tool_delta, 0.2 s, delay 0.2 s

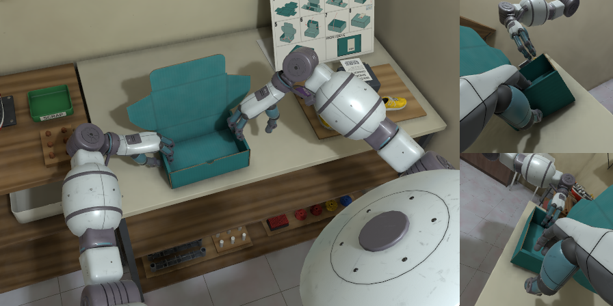R 143 1059 880, 4 100 0, -97 4 -24, 66, tips 21 15 153, 30 101 154, 6 102 154. L -129 1157 827, 39 91 17, -84 42 -35, 6, tips 21 -49 152, 30 -74 154, 5 -76 154. Base. Camera 1995, 5 80 60, 100 -7 0

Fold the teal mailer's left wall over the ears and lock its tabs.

R465438494502488495504t500498500i500502500m500502500 L500500500500500500502t500501500i500499500m500499500 B500500500
